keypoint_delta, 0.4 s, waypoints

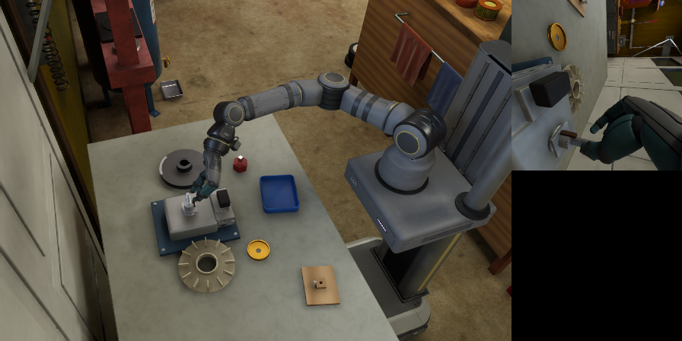R -112 891 687, -63 74 -25, 28 -8 -96, 8, tips 13 24 105, 13 54 105, 5 37 62. Base. Camera 1011, 3 76 65, 100 -4 0

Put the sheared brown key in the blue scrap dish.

R497527497500501508502501499t499500500i500501500m500500501 B500500500
